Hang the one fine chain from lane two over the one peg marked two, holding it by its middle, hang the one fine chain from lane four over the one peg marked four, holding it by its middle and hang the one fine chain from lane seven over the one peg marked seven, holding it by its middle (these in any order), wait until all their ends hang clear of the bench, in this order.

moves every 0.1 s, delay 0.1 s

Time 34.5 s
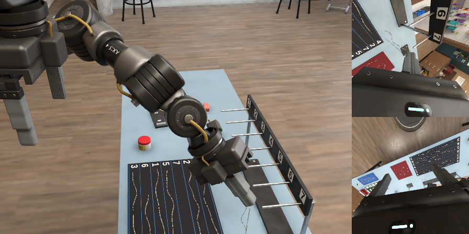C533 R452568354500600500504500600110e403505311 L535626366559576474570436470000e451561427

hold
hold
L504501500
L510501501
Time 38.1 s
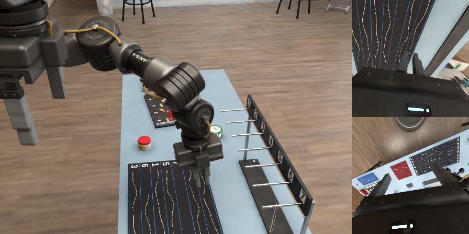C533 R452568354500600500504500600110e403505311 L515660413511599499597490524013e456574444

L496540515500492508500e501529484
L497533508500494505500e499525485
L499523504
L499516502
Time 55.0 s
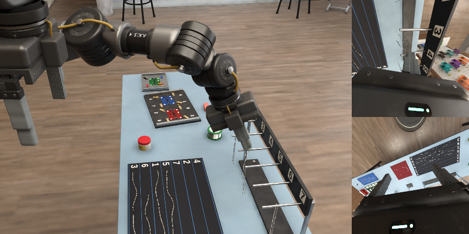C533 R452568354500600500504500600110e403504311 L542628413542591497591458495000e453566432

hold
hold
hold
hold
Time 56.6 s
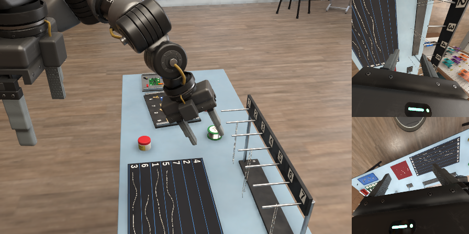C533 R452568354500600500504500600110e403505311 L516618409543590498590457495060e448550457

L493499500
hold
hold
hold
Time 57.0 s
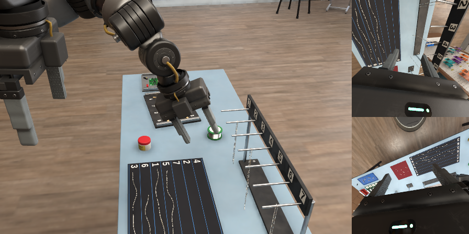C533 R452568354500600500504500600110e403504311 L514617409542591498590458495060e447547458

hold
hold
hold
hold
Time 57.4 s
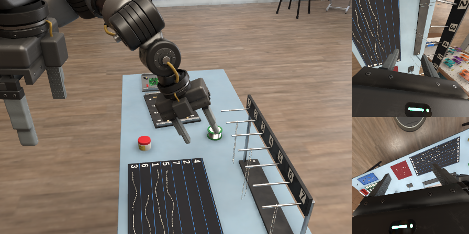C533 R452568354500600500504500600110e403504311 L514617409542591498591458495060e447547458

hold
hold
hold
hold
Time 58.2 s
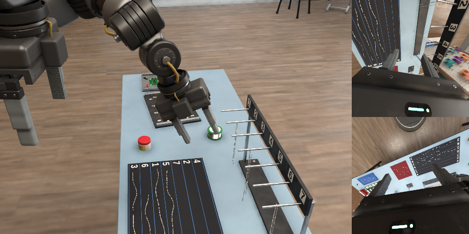C533 R452568354500600500504500600110e403504311 L514617409542591498591458495060e447547457

hold
hold
hold
hold
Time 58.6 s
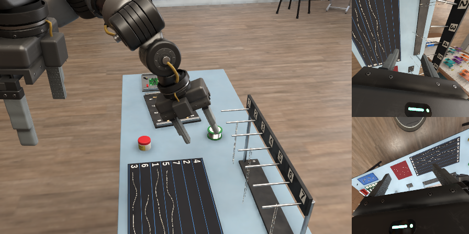C533 R452568354500600500504500600110e403504311 L514617409542591498591458495060e447547457

hold
hold
hold
hold
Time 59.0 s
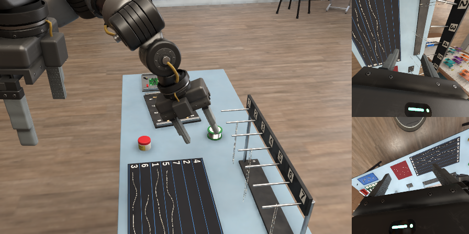C533 R452568354500600500504500600110e403504311 L514617409542591498591458495060e447547457

hold
hold
hold
hold
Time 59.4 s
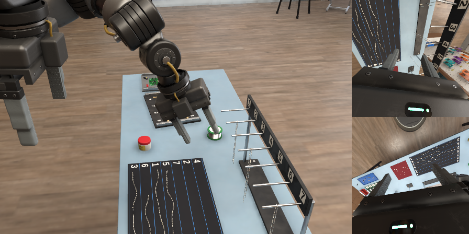C533 R452568354500600500504500600110e403504311 L514617409542591498591458495060e447547457

hold
hold
hold
hold
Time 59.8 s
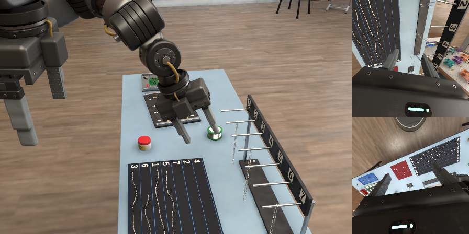C533 R452568354500600500504500600110e403504311 L514617409542591498591458495060e447547457

hold
hold
hold
hold
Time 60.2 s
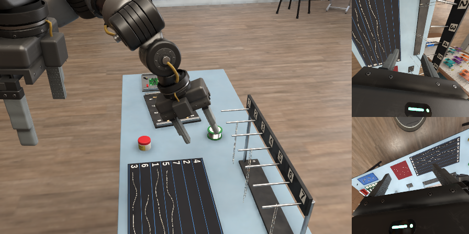C533 R452568354500600500504500600110e403504311 L514617409542591498591458495060e447547457

hold
hold
hold
hold
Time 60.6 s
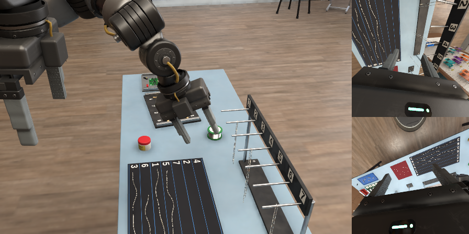C533 R452568354500600500504500600110e403504311 L514617409542591498591458495060e447547457

hold
hold
hold
hold
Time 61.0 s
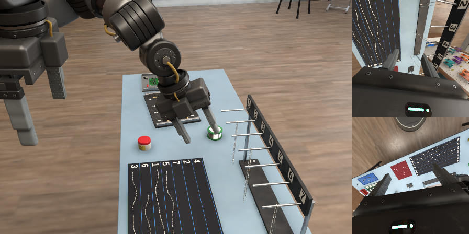C533 R452568354500600500504500600110e403504311 L514617409542591498591458495060e447547457

hold
hold
hold
hold
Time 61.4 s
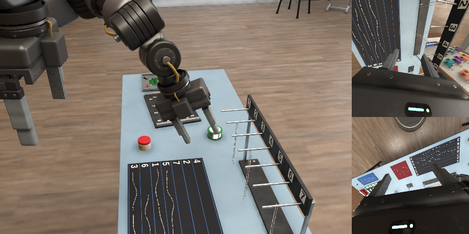C533 R452568354500600500504500600110e403504311 L514617409542591498591458495060e447547457

done
